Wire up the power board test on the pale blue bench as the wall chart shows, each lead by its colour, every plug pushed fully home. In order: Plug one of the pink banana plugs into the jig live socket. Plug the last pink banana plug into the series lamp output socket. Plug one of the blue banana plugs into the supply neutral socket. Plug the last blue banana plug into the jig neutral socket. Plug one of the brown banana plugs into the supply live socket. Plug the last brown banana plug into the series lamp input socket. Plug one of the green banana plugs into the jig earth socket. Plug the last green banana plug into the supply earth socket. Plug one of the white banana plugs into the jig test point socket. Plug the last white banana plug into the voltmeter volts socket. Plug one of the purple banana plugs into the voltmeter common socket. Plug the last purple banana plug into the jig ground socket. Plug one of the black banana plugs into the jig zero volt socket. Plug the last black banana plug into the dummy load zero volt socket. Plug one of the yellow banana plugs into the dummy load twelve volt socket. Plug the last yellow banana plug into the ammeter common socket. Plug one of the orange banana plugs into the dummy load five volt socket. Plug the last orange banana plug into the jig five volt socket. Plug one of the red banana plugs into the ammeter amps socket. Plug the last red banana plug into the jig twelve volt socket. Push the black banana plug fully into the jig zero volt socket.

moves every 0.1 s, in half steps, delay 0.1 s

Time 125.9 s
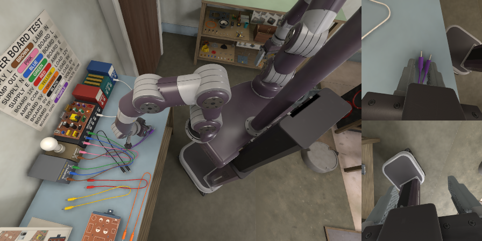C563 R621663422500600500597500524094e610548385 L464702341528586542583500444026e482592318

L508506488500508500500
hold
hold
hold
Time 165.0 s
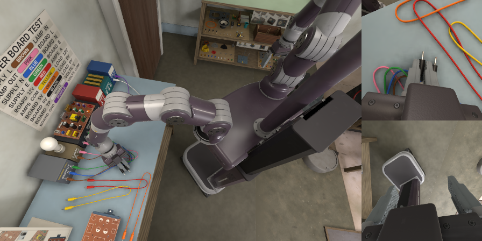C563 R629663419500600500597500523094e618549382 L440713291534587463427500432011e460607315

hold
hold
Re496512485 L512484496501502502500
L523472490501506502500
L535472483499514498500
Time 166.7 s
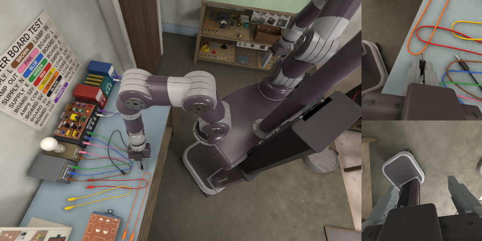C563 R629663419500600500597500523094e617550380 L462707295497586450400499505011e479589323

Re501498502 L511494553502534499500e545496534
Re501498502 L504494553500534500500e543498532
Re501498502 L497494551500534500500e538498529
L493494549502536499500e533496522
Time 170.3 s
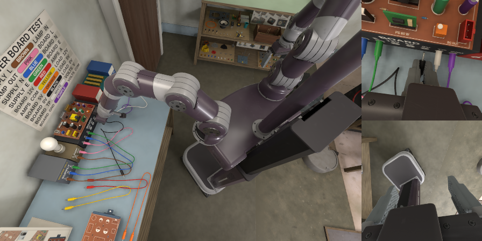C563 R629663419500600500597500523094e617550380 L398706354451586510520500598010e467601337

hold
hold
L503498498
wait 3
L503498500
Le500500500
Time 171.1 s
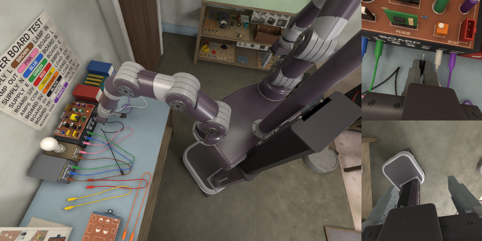C563 R629663419500600500597500523094e617550380 L398706354451586510520500598010e467601337

Le498500501
L503498500499500498500e497500500
Re499504496 L501502502499500496500
L498506504499500493500
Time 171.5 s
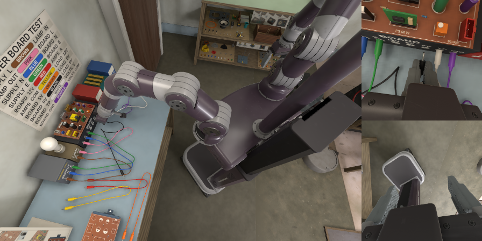C563 R630663419500600500597500523094e617550380 L398707354453588510520500598010e466600338

L497508502498500491500e506522498
Re501498502 L497508502498500491500e510524497
L494498502
L496502508
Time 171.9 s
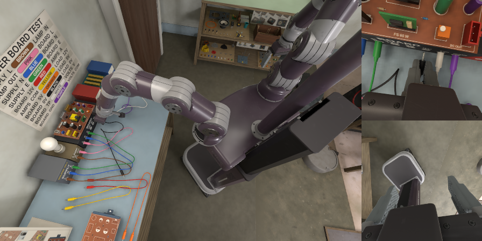C563 R629663419500600500597500523094e617550380 L397708354456589508519501598010e465602338

L495506509
L492494503502502499500
L493490501
L491488502
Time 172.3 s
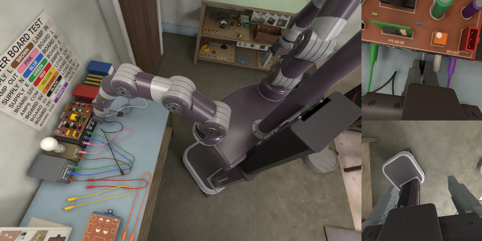C563 R629663419500600500597500523094e617550380 L395708355458590508520500598010e464603338

L490486503
L485486504
L481488505
L482492504
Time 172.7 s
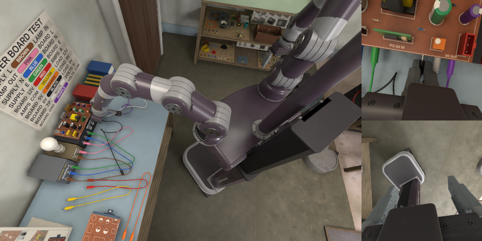C563 R630663419500600500597500523094e617550380 L394707355458591508520500598011e464604338

L482492504
L479494506
L478494505
L484494505
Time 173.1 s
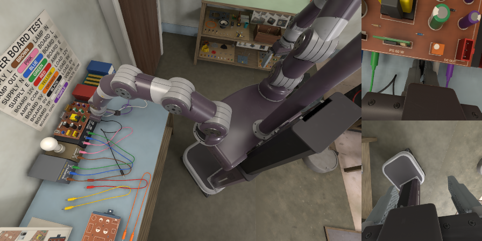C563 R630663419500600500597500523094e617550380 L393707355459591508520500598011e463605338

L490496503
hold
L492496503
hold
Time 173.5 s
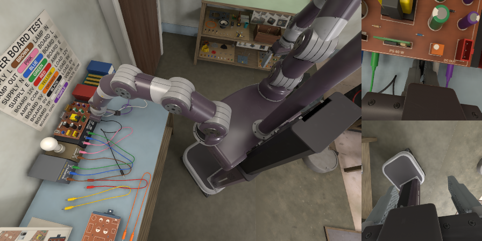C563 R630663419500600500597500523094e617550380 L393706355458591508520500598011e464604338

hold
L490496503
L485496504
L481496505
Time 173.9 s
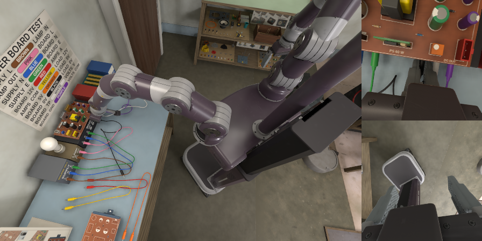C563 R630663419500600500597500523094e617550380 L393706355459591508520500598011e463605338

L477496506
L474496506
L481498505
L485498504
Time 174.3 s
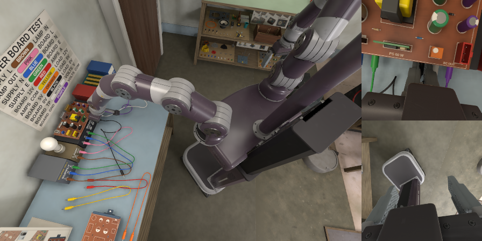C563 R630663419500600500597500523094e617550380 L392706356459591508519500598011e463605338

L490498503
L492498503
hold
hold
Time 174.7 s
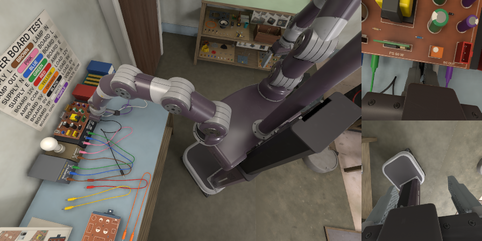C563 R630663419500600500597500523094e617550380 L392706356458590508520500598011e463605338

hold
L492498503501500504515
L496498501501500504508
L500494500
L506480498501500502500
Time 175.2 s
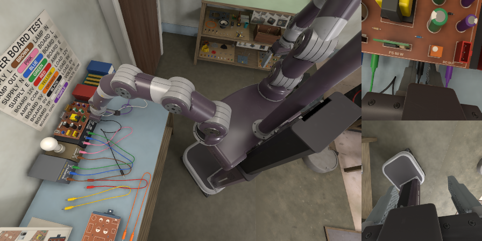C563 R629663419500600500597500523094e617550380 L392706356457590509520500598019e464604338

L513464494500498500500
L522458483500488500500
L526462472501476502500
L524476463500468503500
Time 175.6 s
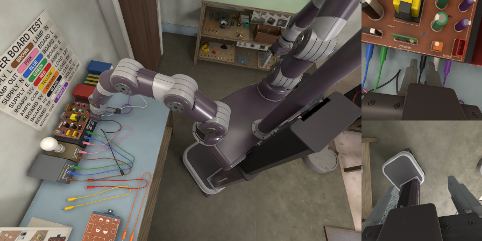C563 R629663419500600500597500523094e617550380 L396698352456590505511499599019e468596337

L519490459498464501504
L517496461498464501500
L517498461498464501497
L520498461498464501500
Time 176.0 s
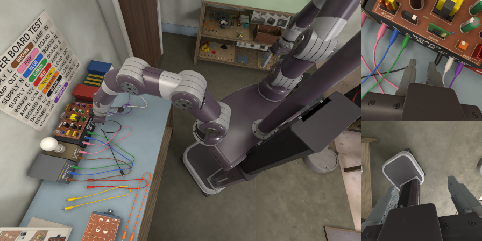C563 R629663419500600500597500523094e617550380 L400697344455589493484500599022e472596336

L520498461500464500500
L519498462500464500500
L519498462498464501500
L520498461498464501500
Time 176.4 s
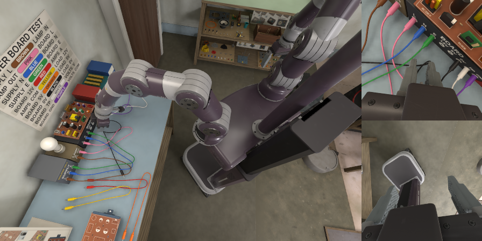C563 R629663419500600500597500523094e617550380 L405697335459589480454499589020e475596334

L520498461498464501500
L521498463498466501500
L521498463498466501500
L520498464498464501500
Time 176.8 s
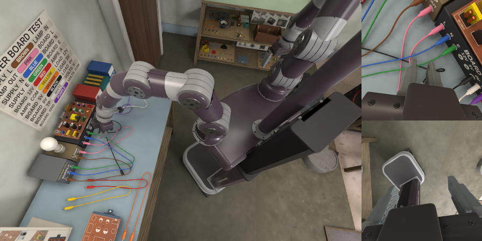C563 R629663419500600500597500523094e617550380 L409698326465588469432499573020e476597333

L521498465497464500504
L523498464499464498500
L521498463500466500497
L521496463498466501500
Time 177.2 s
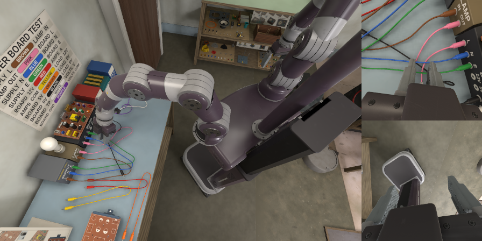C563 R629663419500600500597500523094e617550380 L413698318475588460415499552021e476597331

L523496464498464501500
L523498464498464501500
L523498464497464500500
L524498466499464498500
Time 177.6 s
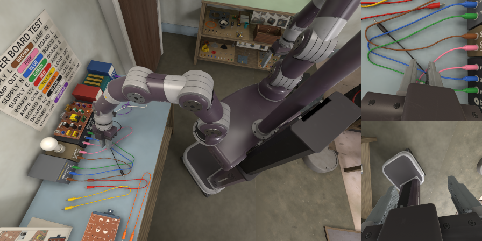C563 R629663419500600500597500523094e617550380 L418697310487588454404500527021e475598329

L521498465497466500500
L523500464497466500504
L524500466498464501500
L524502466498464501500
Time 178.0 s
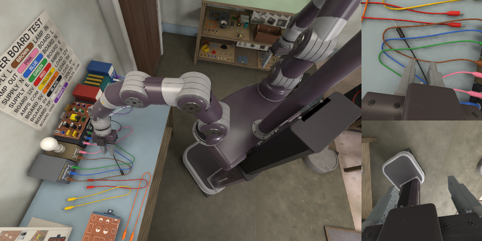C563 R629663419500600500597500523094e617550380 L422698303498587451400499503025e473599326

Re499500498 L522502467500466500500e485504481
L522504467499466498500e482502481
Re501498504 L525506467499464498500e479504481
Re501502502 L525508467497464500503e481504479
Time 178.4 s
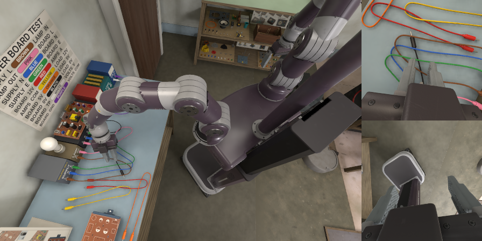C563 R629663419500600500597500523094e617550381 L427699296512587453403500476025e470600321

Re499504498 L525510467497466500500e480504478
Re499504498 L522512470500470500494e479504476
Re499502498 L520514474500472500500e480504478
Re499502498 L515510483498480501500e483504485
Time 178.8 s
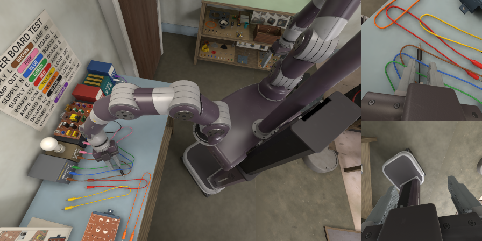C563 R629663419500600500597500523094e617550380 L432702289524587457413500451022e465601316

Re499502498 L510506490498488501500e490502490
L506502495500494500500
hold
hold
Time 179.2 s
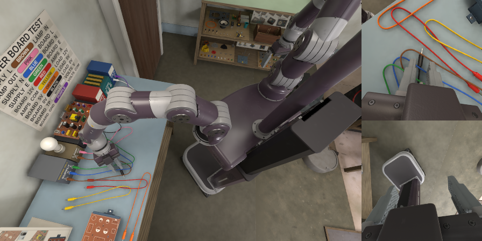C563 R629663419500600500597500523094e617550380 L433703288526587458415500448022e464601315

hold
L510498487
L520500471500498500497
L529504456500496500507
L534512450
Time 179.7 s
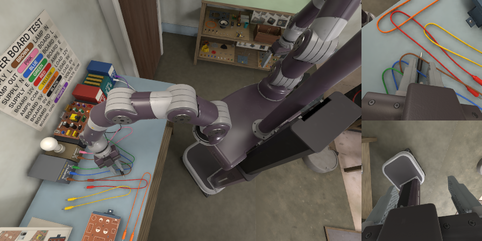C563 R629663419500600500597500523094e617550380 L437704282527587458415500447019e465600311

L522528467500498500500
L510542490
L498538507
L489524519498500501500
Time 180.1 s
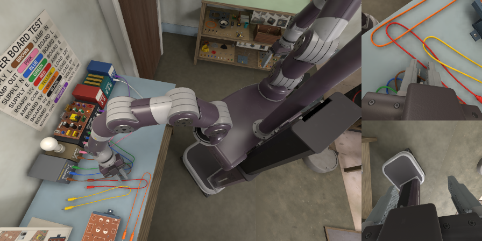C563 R629663419500600500597500523094e617550380 L439712278527587458416501446019e464606308

L484512525
L484502528
L484498528
L487500526
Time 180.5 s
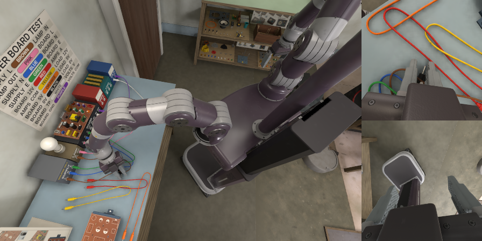C563 R629663419500600500597500523094e617550380 L436713283527587458416500446019e462609312

L491502515
L497504505
hold
L503500500
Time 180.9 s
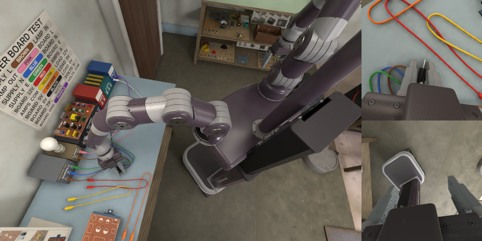C563 R629663419500600500597500523094e617550380 L434714286527587458416500446019e462610314

L503500500500500500481
hold
hold
hold
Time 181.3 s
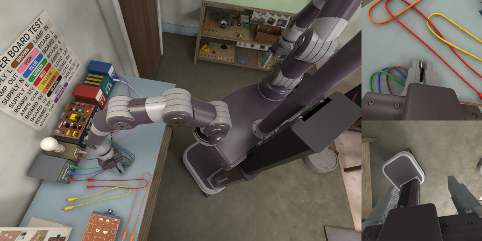C563 R629663419500600500597500523094e617550380 L434714286527587458416500446011e462610314

hold
L500494500
L500490500
L503492500
hold
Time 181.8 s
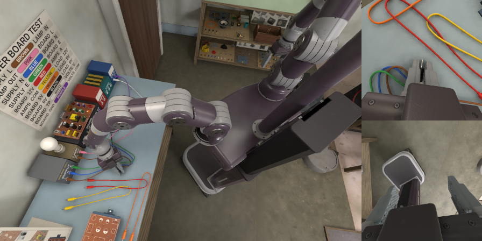C563 R629663419500600500597500523094e617550380 L434713286527587458416500446011e462610314

hold
hold
L515502480
L525506464500500500515
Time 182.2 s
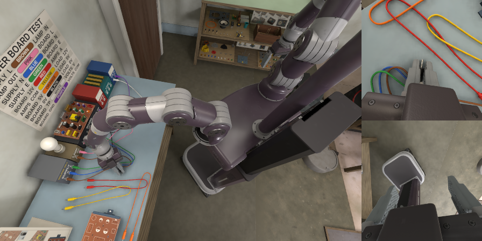C563 R629663419500600500597500523094e617550380 L436714283527587458416500446011e462609312

L519504472501500502509
hold
hold
L501498504
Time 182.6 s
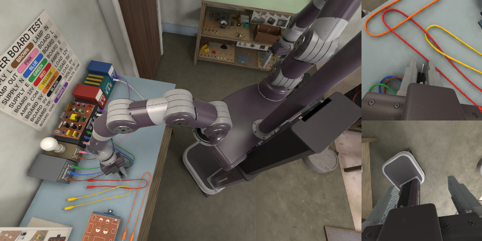C563 R629663419500600500597500523094e617550380 L437714281527587458416500446020e463609310

L494498515
L487498523
L491498517
hold
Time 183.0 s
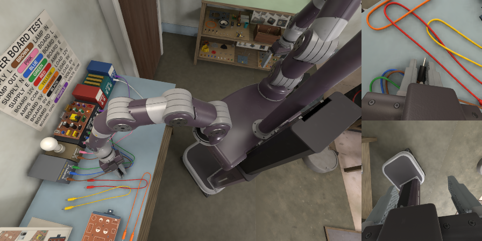C563 R629663419500600500597500523094e617550380 L435714284527587458416500446020e462610312

hold
L502498499500500500480
hold
hold
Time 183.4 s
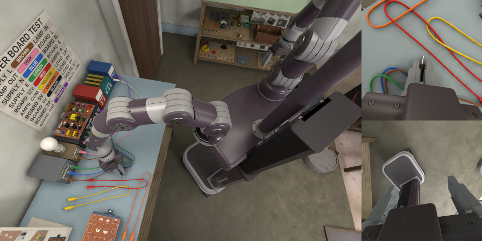C563 R629663419500600500597500523094e617550380 L435715284527587458416500446011e462610312

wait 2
L501494502
L501490502
L503490500
hold
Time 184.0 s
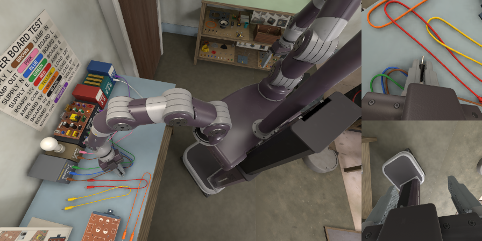C563 R629663419500600500597500523094e617550380 L435713284527587458416500446011e462609312

hold
hold
L512494493
L527488486
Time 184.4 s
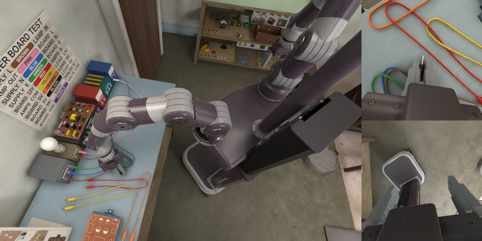C563 R629663419500600500597500523094e617550380 L436713284527587458416500446011e463608312

L549488491
L565492505
L571496518
L570496531
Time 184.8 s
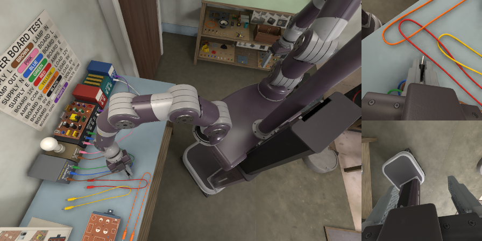C563 R629663419500600500597500523094e617550380 L449712284526587458416499446011e467601312

L562498546
L552498559
L541500562
L533502558
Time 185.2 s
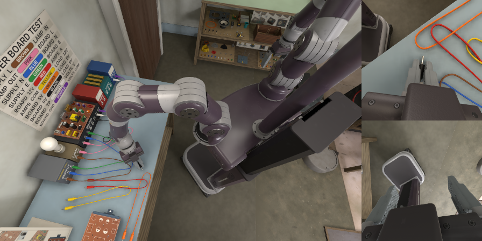C563 R629663419500600500597500523094e617550380 L460712296526587458416499446011e471597320

L522506541
L514510524
L506508511500500500500
hold
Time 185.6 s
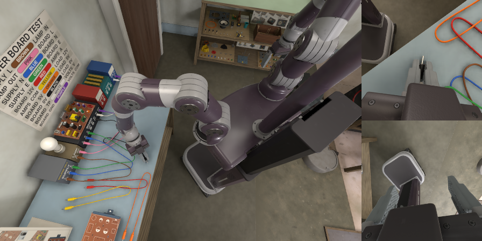C563 R629663419500600500597500523094e617550380 L463713302527587458416500446011e471598325

hold
hold
L503502500
L503506500500500500514
L503506500500500500509
